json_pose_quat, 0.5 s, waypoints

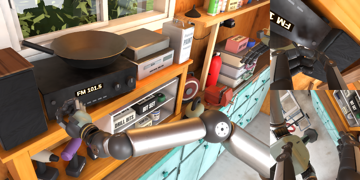R 331 39 223, 9 26 -96, 89 -46 -4, 126, tips 0 -75 145, 23 74 147, 0 74 147, -23 74 147. L 756 668 104, 100 5 0, -4 86 -51, 0, tips 0 0 145, 23 -11 109, 0 -11 108, -23 -11 109. Camera 134 930 614, 58 -60 -55, -70 -71 3
{"right": {"position": [0.331, 0.039, 0.223], "rotation": [0.089, -0.848, -0.512, -0.109], "gripper": 0.126, "thumb": [0.000, -0.075, 0.145], "index": [0.023, 0.074, 0.147], "middle": [0.000, 0.074, 0.147], "ring": [-0.023, 0.074, 0.147]}, "left": {"position": [0.756, 0.668, 0.104], "rotation": [0.687, -0.203, 0.677, -0.170], "gripper": 0.000, "thumb": [0.000, 0.000, 0.145], "index": [0.023, -0.011, 0.109], "middle": [0.000, -0.011, 0.108], "ring": [-0.023, -0.011, 0.109]}}

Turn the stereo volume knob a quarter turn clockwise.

{"right": {"rotation": [0.089, -0.847, -0.512, -0.110]}, "left": {"gripper": 0.033, "thumb": [0.000, 0.036, 0.153], "index": [0.023, -0.034, 0.141], "middle": [0.000, -0.033, 0.141], "ring": [-0.023, -0.034, 0.141]}}
